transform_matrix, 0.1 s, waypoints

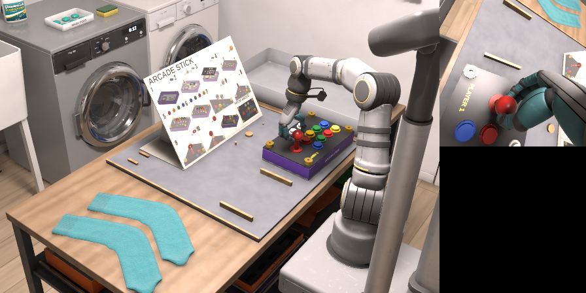R 378 -218 117, -22 -40 -89, 42 78 -46, 29, tips 13 19 104, 18 61 105, 3 60 105. Base. Camera -305 1063 1023, 50 -66 -55, -79 -61 1
matrix: -0.879 0.422 -0.221 0.378 0.476 0.782 -0.403 -0.218 0.003 -0.459 -0.888 0.117; gripper: 0.029; thumb: 0.013 0.019 0.104; index: 0.018 0.061 0.105; middle: 0.003 0.060 0.105
base: 0.000 0.000 0.000

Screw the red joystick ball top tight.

matrix: -0.474 0.782 -0.404 0.378 0.880 0.423 -0.215 -0.218 0.003 -0.458 -0.889 0.117; gripper: 0.014; thumb: 0.014 0.026 0.103; index: 0.018 0.054 0.104; middle: 0.003 0.059 0.105
base: 0.001 0.000 0.000
